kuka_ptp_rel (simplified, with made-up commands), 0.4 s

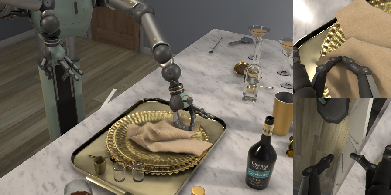R joints 123 32 -112 127 -71 20 127, 418 -133 172, 0 -1 -100, 58 82 -1, 42, tips 0 -31 145, 23 103 129, 0 29 147, -23 99 132. L joints 91 13 -126 36 -45 9 -150, 835 273 35, 47 9 -88, -6 -99 -14, 0, tips 0 8 145, 23 -102 129, 0 -7 148, -23 -101 131. Torso joints 806. Camera 1801 -417 861, -77 40 -50, 46 89 0

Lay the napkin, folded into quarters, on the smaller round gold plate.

R: PTP_REL {A1 0.08, A2 0.11, A3 0.08, A4 0.31, A5 -0.01, A6 -0.04, A7 0.23}
R: GRIP(42.0)
L: PTP_REL {A1 2.42, A2 2.84, A3 1.79, A4 4.75, A5 -0.63, A6 -0.25, A7 0.75}
L: GRIP(28.1)
L: SET_thumb({thumb_x 0.0, thumb_y 14.7, thumb_z 0.2})
L: SET_middle({middle_x 0.0, middle_y -14.5, middle_z -0.4})
L: SET_ring({ring_x 0.0, ring_y 1.3, ring_z 0.4})
